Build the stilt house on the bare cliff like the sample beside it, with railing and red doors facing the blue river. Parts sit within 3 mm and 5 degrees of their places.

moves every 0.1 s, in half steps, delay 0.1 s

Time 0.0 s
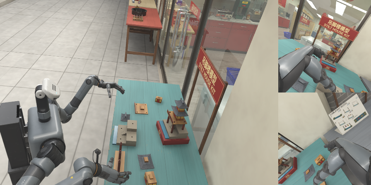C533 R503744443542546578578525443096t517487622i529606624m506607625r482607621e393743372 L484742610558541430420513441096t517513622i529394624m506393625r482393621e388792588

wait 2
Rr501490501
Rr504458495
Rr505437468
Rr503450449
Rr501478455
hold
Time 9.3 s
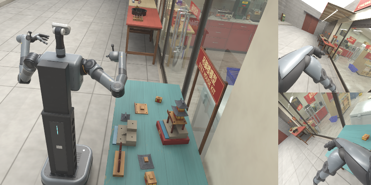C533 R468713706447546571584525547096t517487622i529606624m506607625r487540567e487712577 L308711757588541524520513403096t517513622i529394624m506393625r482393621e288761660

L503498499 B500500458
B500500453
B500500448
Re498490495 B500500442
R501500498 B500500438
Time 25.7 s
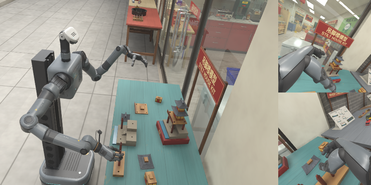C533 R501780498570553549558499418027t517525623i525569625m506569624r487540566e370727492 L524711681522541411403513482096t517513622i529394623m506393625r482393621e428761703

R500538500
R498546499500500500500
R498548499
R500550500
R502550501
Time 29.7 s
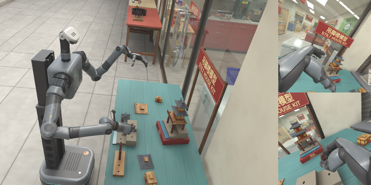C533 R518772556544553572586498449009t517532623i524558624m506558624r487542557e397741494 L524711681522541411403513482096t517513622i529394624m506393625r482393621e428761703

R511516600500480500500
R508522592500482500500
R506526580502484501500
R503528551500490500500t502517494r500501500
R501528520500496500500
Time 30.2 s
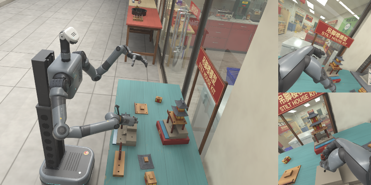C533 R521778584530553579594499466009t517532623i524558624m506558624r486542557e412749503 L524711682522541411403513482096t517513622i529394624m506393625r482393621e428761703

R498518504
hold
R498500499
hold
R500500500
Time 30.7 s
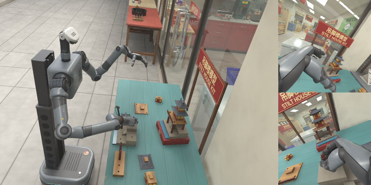C533 R521782585529553580594499467009t517533623i524558624m506558624r486543557e413750503 L524711681522541411403513482096t517513622i529394624m506393625r482393621e428761703

R499500502496498500500
R499502502492498503500
R501502503490500502500
R501502503491500501500
R499502502491500501500
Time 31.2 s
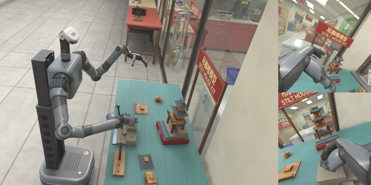C533 R521782586528558577594498467009t517533623i524558624m506558624r486543557e413750504 L524711681522541411403513482096t517513622i529394624m506393625r482393621e428761703

R499502502493500501500
R499504502495500502500
R499504502
R500504500
R500506500
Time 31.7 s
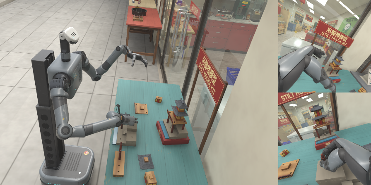C533 R521783586527562574594498467009t517533623i524558624m506558624r486543557e414751505 L524711681522541411403513482096t517513622i529394624m506393625r482393621e428761703

hold
R498506499
R498508499
R500500500
hold
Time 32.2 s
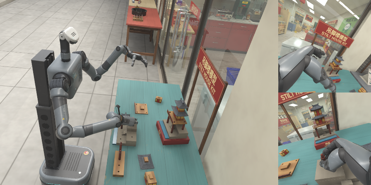C533 R521785586527562574594498467009t517533623i524558624m506558624r486543557e414751505 L524711681522541411403513482096t517513622i529394623m506393625r482393621e428761703

hold
hold
hold
hold
R500490500
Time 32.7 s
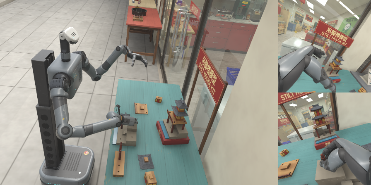C533 R521784586527562574594498467009t517533623i524558624m506558624r486543557e414751505 L524711681522541411403513482096t517513622i529394623m506393625r482393621e428761703

R498484499
R498488499
hold
hold
hold
R501502503498500499500
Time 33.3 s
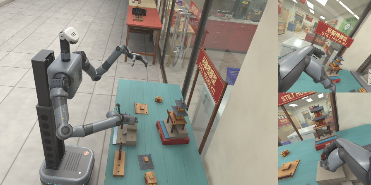C533 R521782586527562574594498467009t517533623i524558624m506558624r486543557e414750504 L524711681522541411403513482096t517513622i529394623m506393625r482393621e428761703

R500506504496500498500
R500508504496500498500
R499506502
R500506500
R500506500
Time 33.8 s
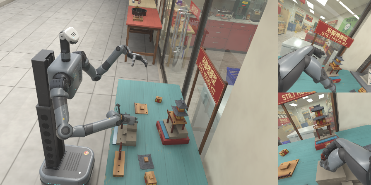C533 R521783587528563572594496467009t517533623i524558624m506558624r486543557e414751505 L524711682522541411403513482096t517513622i529394623m506393625r482393621e428761703

hold
R500500500
hold
R500500500
hold
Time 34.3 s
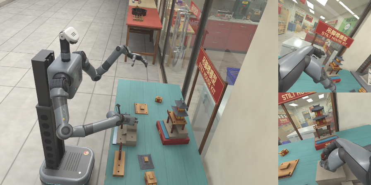C533 R521783586528563572594496467009t518533623i524558624m506558624r486543557e414751505 L524711681522541411403513482096t517513622i529394623m506393625r482393621e428762703

hold
hold
R500494500
R500490500
R500492500
hold
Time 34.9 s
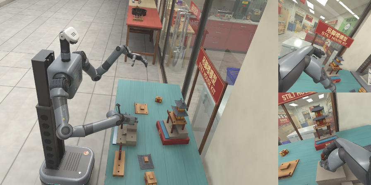C533 R521782586528563572594496467009t518533623i524558624m506558624r486543557e414751505 L524711681522541411403513482096t517513622i529394624m506393625r482393621e428761703

hold
hold
R501500498498500499500
R500502496
R500502494498500499500
R500504494
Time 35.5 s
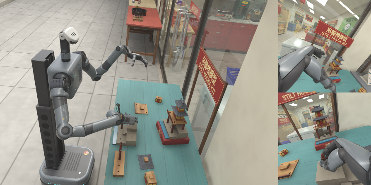C533 R521782586528564572594496467009t518533623i524558624m506558624r486543557e414750504 L524711682522541411403513482096t517513622i529394624m506393625r482393621e428761703

hold
R500504500
R500506500t500516495
R500506500
R498506499
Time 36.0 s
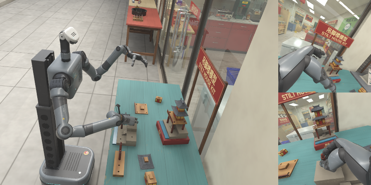C533 R521783585528564572594495467009t517533623i524558624m506558624r486543557e414750504 L524711682522541411403513482096t517513622i529394624m506393625r482393621e428761703

R500500500
hold
hold
hold
hold
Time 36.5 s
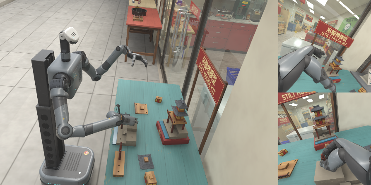C533 R521783585528564572594495467009t517533623i524558624m506558624r486543557e414750504 L524711681522541411403513482096t517513622i529394623m506393625r482393621e428762703

hold
R498494499
R498490499
R500492500
hold
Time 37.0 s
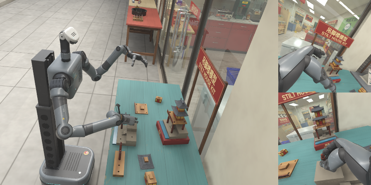C533 R521782585528564571594495467009t517533623i524558624m506558624r486543557e414750504 L524711681522541411403513482096t517513622i529394623m506393625r482393621e428761703

hold
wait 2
R497502501502500501500
R497504503504500502500
R497504503
R497504501502500501500
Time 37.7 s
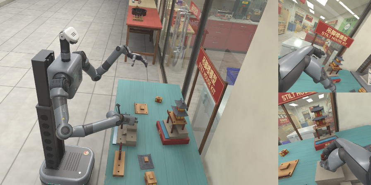C533 R521783586527563572594496467009t517533623i524558624m506558624r486543557e414750504 L524711681522541411403513482096t517513622i529394623m506393625r482393621e428761703

R499504502
R500504500
R500504500
R500504500
R500504500
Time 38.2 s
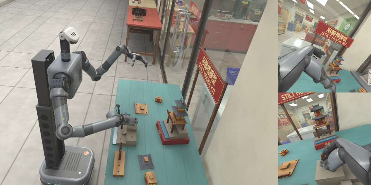C533 R521784586527563573594497467009t517533623i524558624m506558625r486543557e414751504 L524711681522541411403513482096t517513622i529394623m506393625r482393621e428761703

R500506500
R500508500
R500510500
R498510499
R498510499
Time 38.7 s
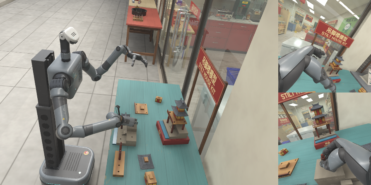C533 R521786586527563573594497467009t517533623i524558624m506558625r486543557e414751505 L524711681522541411403513482096t517513622i529394623m506393625r482393621e428761703

R500510500
R500508500
hold
Rt503516495i499492498m500491496
hold
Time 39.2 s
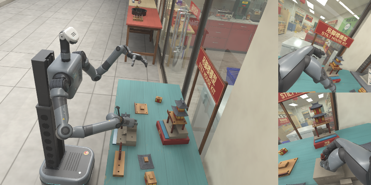C533 R521787585527563573594497467008t516533623i524558624m506557624r486543557e414751505 L524711681522541411403514482096t517513622i529394624m506393625r482393621e428761703

R500500500
hold
R499500502
hold
hold
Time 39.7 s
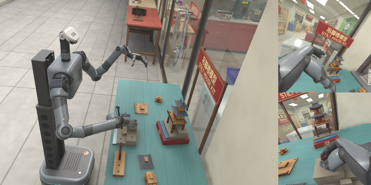C533 R521787585527563573594497467008t517533623i524558625m506557624r486543557e414751505 L524711681522541411403513482096t517513622i529394624m506393625r482393621e428762703

hold
Rt502515495m500493497
Rt501507498i500496499m500497499
Rt500499500i500501500m500501500
Rt500499500
Rt500499500i500502500m500502500
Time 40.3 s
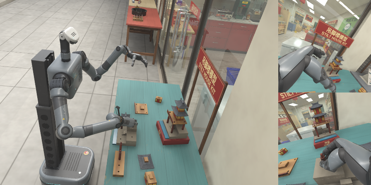C533 R521787586527563573594497467012t517531623i525560625m506559624r486543557e414751505 L524711681522541411403513482096t517513622i529394624m506393625r482393621e428761703

Rt500498500i500502500m500502500
Rt500496500i500504500m500504500
Rt500494500i501507499m500507500r500498504
Rt500497500r500497506
Rr500498507
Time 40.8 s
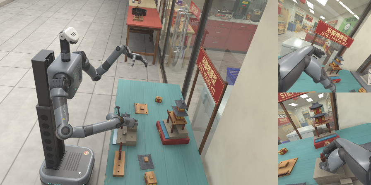C533 R521788586527563573594497467022t517526623i525565625m506565624r487542559e414751505 L524711682522541411403513482096t517513622i529394624m506393625r482393621e428761703

Rm500502500r500499505
R500488500t500498500i500502500m500503500r500500504
R500474500
R498450499
R500426496502502501500
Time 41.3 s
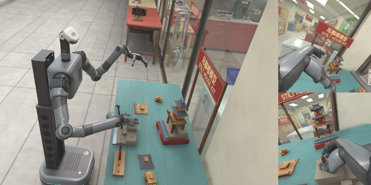C533 R521784586527563573594497467028t516525623i526569624m506569624r487540566e414751505 L524711681522541411403513482096t517513622i529394624m506393625r482393621e428761703

R495430470502508501500
R489454433504516500500
R482476408507520499500
R480488401508522497500
R480496403508522497500e429482479
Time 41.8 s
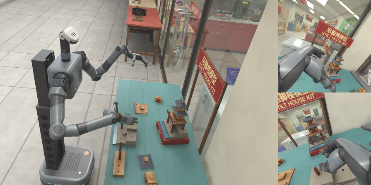C533 R518770570537560571590498456029t517524623i526569624m506569624r487540566e407744497 L524711682522541411403513482096t517513622i529394623m506393625r482393621e428762703

R479500405508522497500e428486485
R476502406506522496500
R474502405506524496500
R472504404506524496500
R472506404506524496500
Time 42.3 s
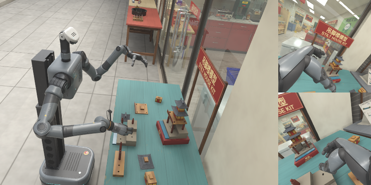C533 R512769543554553565578498437029t517524623i526569624m506570624r487540566e387739494 L524711682522541411403513482096t517513622i529394623m506393625r482393621e428762703

R470508405506524496500
R469508407506524496500
R469506413504522495500
R470506421504520495500
R477506441503516497500
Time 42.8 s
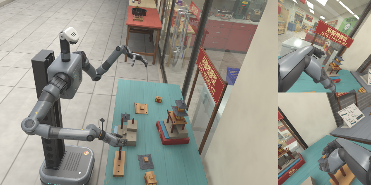C533 R503771516570547554562499421029t517524623i526569624m506570624r487540566e368736497 L524711681522541411403513482096t517513622i529394624m506393625r482393621e428762703

R484506459503510497500
R491504479501506498500
hold
hold
R502498501
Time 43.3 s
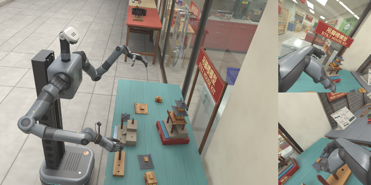C533 R500772510573546551557499418029t517524623i526569624m506570624r487540566e364737498 L524711681522541411403513482096t517513622i529394623m506393625r482393621e428762703

hold
R500504500
R500514500
R502524501
R502532501
R500540500
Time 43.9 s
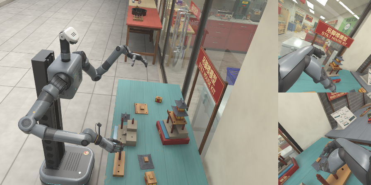C533 R501775510573546551557499418029t517524623i526569624m506570624r487540566e365739499 L524711682522541411403513482096t517513622i529394624m506393625r482393621e428762703

R500542500
R498544499
R498546499
R500544500
R500542500
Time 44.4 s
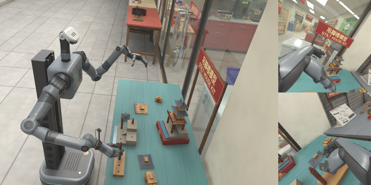C533 R501788510573546551557499418029t517524623i526569624m506570624r487540566e367743501 L524711681522541411403513482096t517513622i529394623m506393625r482393621e428762703

R500538500500500500500t500504500i500497500m500497500
R500530500t500505500i500496500m500496500
R500522500i500496500m500496500
R500512500t500504500i500496500m500496500
R500504500i500496500m500496500
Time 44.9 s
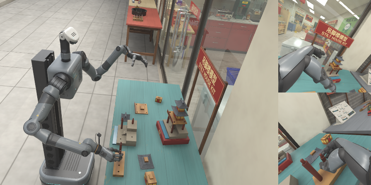C533 R501796510573546551557499418020t517529623i525565624m506565624r487540566e369746502 L524711681522541411403513482096t517513622i529394624m506393625r482393621e428762703

Rt500503500i500496500m500496500
Rt500503500i500496500m500496500
Rt500503500i500496500m500496500
Rt500499500i500495500m500501500
Rt501503499i500499499m500499499
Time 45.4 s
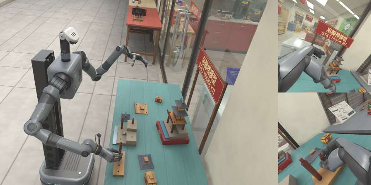C533 R501796510573546551557499418013t517531624i525561625m506561625r487540566e369746502 L524711681522541411403513482096t517513622i529394624m506393625r482393621e428762703

Rt501507498i500499499m500498499r500500498
Rt501512497i500497499m500495499r500500497
Ri500496499
Rt501509498i500495498m500495498r500500497
Ri500494498r500500497
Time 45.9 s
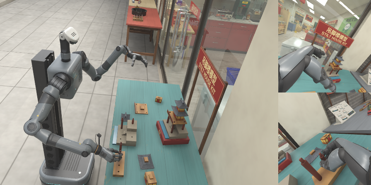C533 R501796510573546551557499418011t517533623i525561625m506561625r487540564e369746502 L524711681522541411403513482096t517513622i529394624m506393625r482393621e428762703

R500496500t502512496i499493498m500493497r500500497
R500486500t502517494i499492497m500492496r500500497
R500470500
R499450502i499491497m500491496r500501497
R498430504
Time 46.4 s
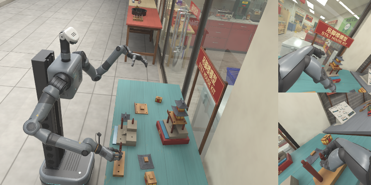C533 R501793510573546551557499418010t517534623i525560624m506560624r487540559e368745502 L524711681522541411403513482096t517513622i529394623m506393625r482393621e428762703

R501414507500498500500
R507404516500494500500r500501499
R512404529500492500500
R517412542500490500500
R525430560500484500500e530482480
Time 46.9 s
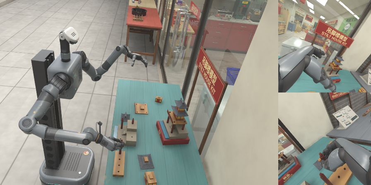C533 R503767515571546554561499421010t517534623i525560624m506560624r487542557e367735496 L524711681522541411403513482096t517513622i529394624m506393625r482393621e428762703

R534452575500480500500e547490480
R539478583501478498500
R540502588501476498500
R538526587502478501500
R537542584502478501500
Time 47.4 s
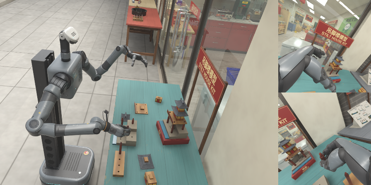C533 R511759535560546565574499432010t517534623i525560624m506560624r487542557e380734492 L524711681522541411403513482096t517513622i529394624m506393625r482393621e428761703

R533556577500480500500
R529564566499482502500
R523572555499486502500
R517570537500490500500
R508554518
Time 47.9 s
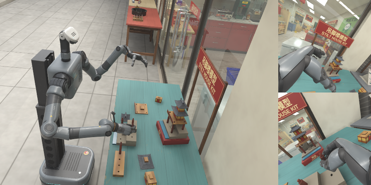C533 R520777556547546575585500447010t517534623i525560624m506560624r487542557e399742495 L524711682522541411403513482096t517513622i529394624m506393625r482393621e428761703

R502534505
R497516501
hold
R500500500
hold
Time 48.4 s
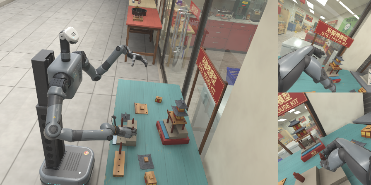C533 R520783557546546576585500448010t517534623i525560624m506560624r487542557e400743496 L524711681522541411403513482096t517513622i529394623m506393625r482393621e428761703

R500502500
R501504498496500498500
R501508498
R500506500497500501500
R500506500
R500504500
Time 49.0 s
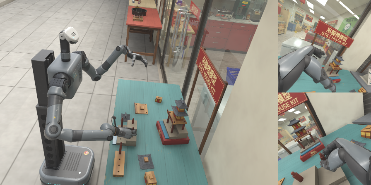C533 R521784557546547575585499448010t517534623i525560624m506560624r487542557e400744497 L524711681522541411403513482096t517513622i529394623m506393625r482393621e428761703

R500504500
R500504500
R500506500
R500506500
R500508500
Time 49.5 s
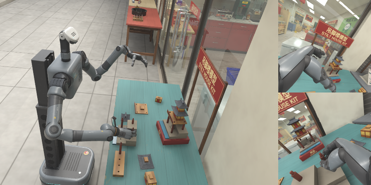C533 R521786557546548575585499448010t517534623i525560624m506560624r487542557e400744497 L524711681522541411403513482096t517513622i529394623m506393625r482393621e428761703

R500510500
R500510500
R500510500
R500508500
hold
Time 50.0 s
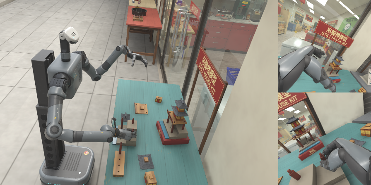C533 R521788557546548575585499448010t517534623i525560624m506560624r487542557e401745497 L524711681522541411403513482096t517513622i529394624m506393625r482393621e428761703

R500500500
hold
hold
hold
hold
